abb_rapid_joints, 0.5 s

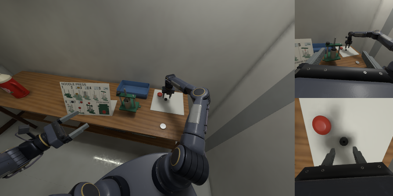R joints 38 68 46 51 116 -74 24, 612 -411 73, 1 0 -100, -36 -93 0, 52. L joints 31 5 -9 128 71 81 43, 374 204 372, 51 -86 -7, -85 -51 12, 110. Torso joints 535. Base. Camera 48 -25 787, 64 -21 -74, -31 -95 0
T_ROB_R: MoveAbsJ [37.8,67.9,45.6,50.6,115.9,-74.1,24.0], vmax, fine, tool0;
T_ROB_R: g_MoveTo 52.4;
T_ROB_L: MoveAbsJ [30.6,4.6,-8.9,128.3,70.6,80.8,43.4], vmax, fine, tool0;
T_ROB_L: g_MoveTo 110.0;
Set_torso [535.1];
Set_base [0.0,0.0,0.0];

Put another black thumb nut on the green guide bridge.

T_ROB_R: MoveAbsJ [36.3,74.1,44.0,43.3,115.2,-72.2,26.0], vmax, fine, tool0;
